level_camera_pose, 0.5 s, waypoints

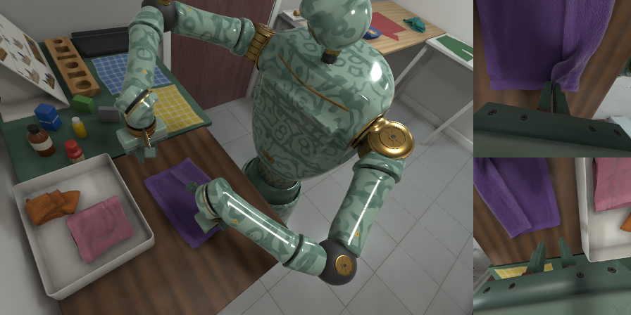R -129 598 431, 3 100 5, -79 5 -61, 26. L 96 684 293, 18 97 17, 76 -24 60, 6. Base. Camera 716, 17 78 61, 98 -21 0
R468650358503600505421505439026 L524671323518597517576476560006 B500500500

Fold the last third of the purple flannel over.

L519660318514598513577481561026
